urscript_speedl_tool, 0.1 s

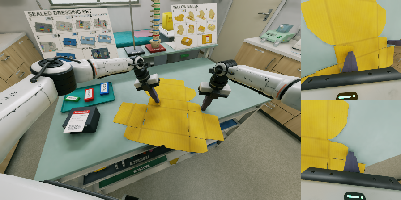R 309 488 415, 1 100 3, 98 0 -19, 0. L 42 478 464, 42 91 -6, 89 -42 -17, 0. Base. Camera 500, 0 71 70, 100 0 0

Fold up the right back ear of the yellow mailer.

speedl(in_tool([-0.004, -0.015, -0.011, 0.00, 0.00, 0.00]), a=5) # right
rq_move(255) # right
speedl(in_tool([0.000, 0.000, 0.000, 0.00, 0.00, 0.00]), a=5) # left
rq_move(255) # left
set_base([0.000, 0.000, 0.00])
